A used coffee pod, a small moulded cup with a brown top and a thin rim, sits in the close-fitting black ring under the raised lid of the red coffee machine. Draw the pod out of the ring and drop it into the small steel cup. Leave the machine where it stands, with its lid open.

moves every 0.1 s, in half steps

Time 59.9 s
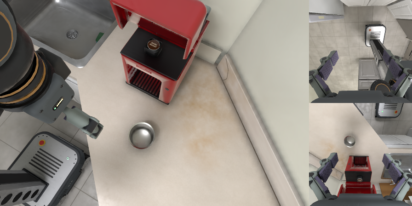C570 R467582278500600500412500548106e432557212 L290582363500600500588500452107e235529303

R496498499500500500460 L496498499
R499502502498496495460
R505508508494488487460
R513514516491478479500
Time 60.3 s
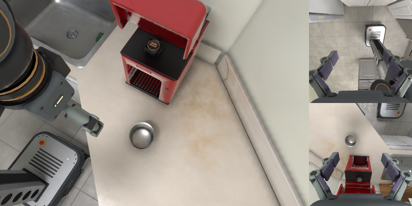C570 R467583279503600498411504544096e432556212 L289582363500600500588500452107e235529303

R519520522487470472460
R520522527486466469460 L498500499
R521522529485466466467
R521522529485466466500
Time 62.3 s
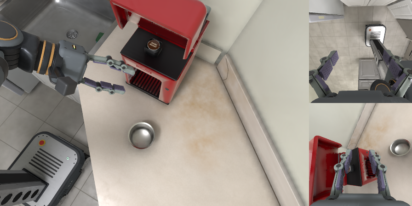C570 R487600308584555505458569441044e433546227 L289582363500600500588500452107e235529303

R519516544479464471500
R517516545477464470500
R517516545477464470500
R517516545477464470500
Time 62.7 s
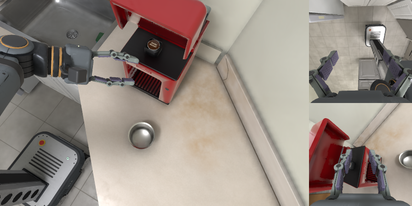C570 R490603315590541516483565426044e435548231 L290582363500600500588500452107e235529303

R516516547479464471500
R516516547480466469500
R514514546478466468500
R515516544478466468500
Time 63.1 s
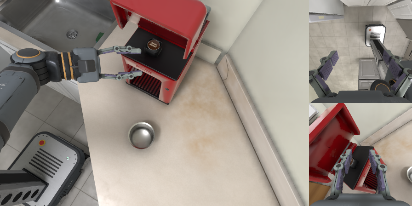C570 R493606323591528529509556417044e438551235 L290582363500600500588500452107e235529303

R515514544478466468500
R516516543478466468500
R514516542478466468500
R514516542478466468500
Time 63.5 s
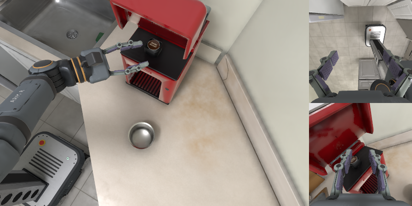C570 R495610331588516544534541415044e441555238 L290582363500600500588500452107e235529303

R512514541478466468500
R512514541478466468500
R510514540478466468500
R511514539477466470500
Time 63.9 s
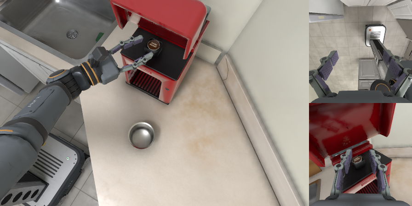C570 R498612338581507559556522420044e443559240 L290582363500600500588500452107e235529303

R512514537476466469500
R511512532479470472500
R507510526481474478500
R504504519487482484500
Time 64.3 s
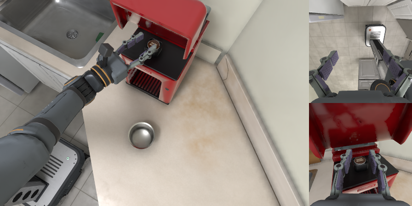C570 R499615344572504570569505428044e444561242 L290582363500600500588500452107e235529303

R501500509
hold
R499498497500498500500
hold
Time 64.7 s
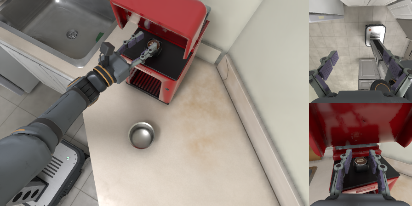C570 R499615345569503573573500431044e445561243 L290582363500600500588500452107e235529303

hold
hold
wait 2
R496494499
R494492498
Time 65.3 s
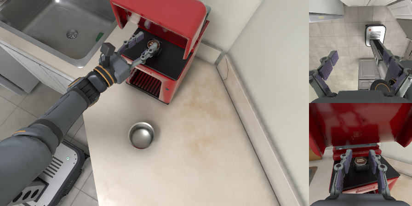C570 R500615345568504573573500432044e445562242 L290582363500600500588500452107e235529303

hold
hold
R497496497
hold
hold
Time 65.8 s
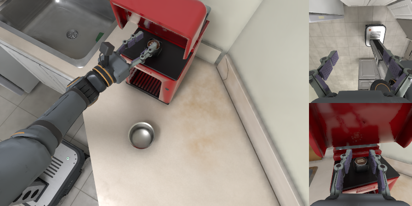C570 R499615345568504573573500432044e445562241 L290582363500600500588500452107e235529303

R512514509
R523530519
R527540525
R520538525
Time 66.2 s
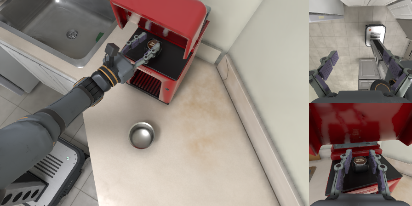C570 R502618347568503573573500432044e444559251 L290582363500600500588500452107e235529303

R513528516
R506518507
R503512499
hold
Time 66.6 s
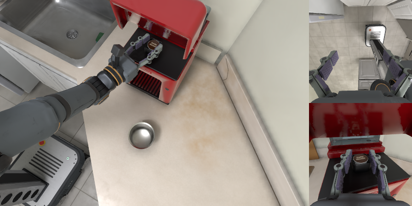C570 R504623350568503573573500432044e444559259 L290582364500600500588500452107e234529303

R499504497
hold
hold
hold
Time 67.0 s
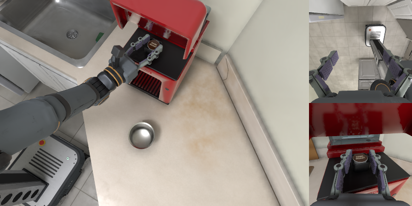C570 R504623349568503573573500432044e444560259 L289582363500600500588500452107e235529303

R498502499500500500490
R498502499500500500490
R498502499500500500490
hold
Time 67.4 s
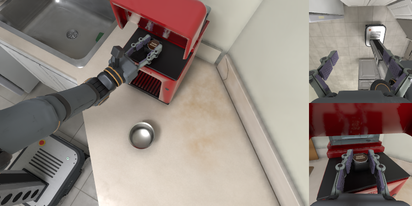C570 R504623349568502573573500432039e444560260 L289582363500600500588500452107e235529303

R498496499
R498490499
R498476499497500501508
R497460497
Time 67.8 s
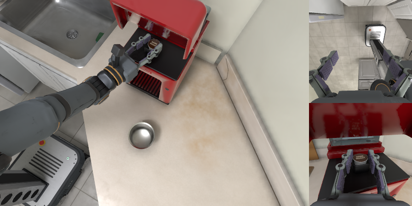C570 R505622350568503573573500432038e444559259 L290582364500600500588500452107e235529303

R493454495500500500500
R492456493
R489468489
R487480484
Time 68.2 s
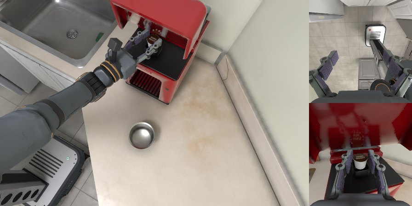C570 R503615349569503573573500431039e443558252 L289582363500600500588500452107e234529303

R480488475
R466492461
R461494451502506501500
R469502443503518503500
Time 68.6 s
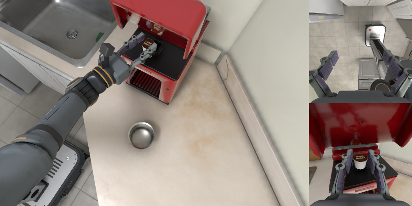C570 R499615343570504572572500430039e445563239 L290582364500600500588500452107e235529303

R481512437502530507500
R491526430500540511500
R497538426498544516500
R498548422497544518500
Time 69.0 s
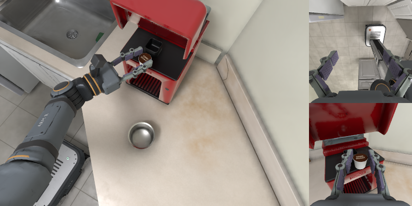C570 R497619332583509556556505417039e446569232 L290582363500600500588500452107e235529303

R500556416496544522500
R500564412495544524500
R500570410495544524500
R502576411493544523500
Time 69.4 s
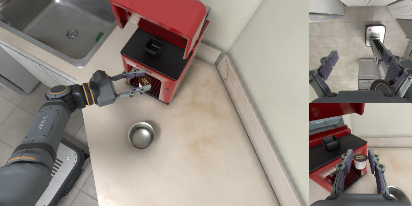C570 R498630319591521535534509406039e446571232 L290582363500600500588500452107e235529303

R502578411493544523500
R502580411491544524500
R501578408491544524500
R501578408491544522500
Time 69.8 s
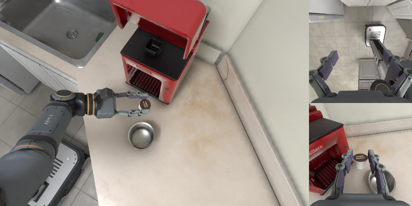C570 R498643305593534512510507401039e446569238 L290582364500600500588500452107e235529303

R499576408491546522500
R499574409491546522500
R497566419492542521500
R496554432494534517500
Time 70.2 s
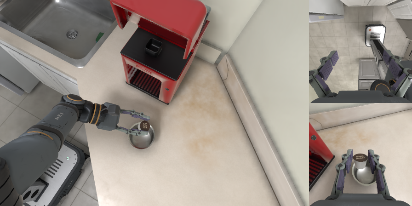C570 R499656291588545488486502401039e447567246 L290582363500600500588500452107e235529303

R495538453496524511500
R496520471
hold
hold
